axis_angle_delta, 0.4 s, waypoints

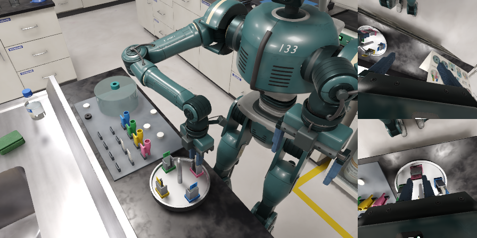R 355 -41 101, 1 0 -100, 14 99 0, 25. L 334 249 325, 0 0 -100, 0 100 0, 110. Base. Camera 771 355 797, -49 -55 -67, -73 68 -3

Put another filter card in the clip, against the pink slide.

right position: 0.0 0.0 -0.9; gripper: 0.0
base: 0.0 0.0 0.0
